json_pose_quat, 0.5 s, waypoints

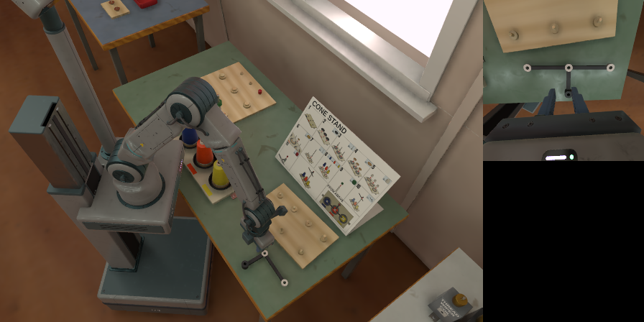R 460 -163 105, -2 0 -100, 64 -77 -1, 31. Base. Camera 444 -636 1236, -4 58 -82, 100 6 0
{"arm": {"position": [0.460, -0.163, 0.105], "rotation": [0.003, -0.941, -0.339, 0.007], "gripper": 0.031}, "base": [0.000, 0.000, 0.000]}

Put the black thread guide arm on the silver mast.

{"arm": {"position": [0.462, -0.185, 0.053], "rotation": [0.005, -0.956, -0.293, -0.005]}}
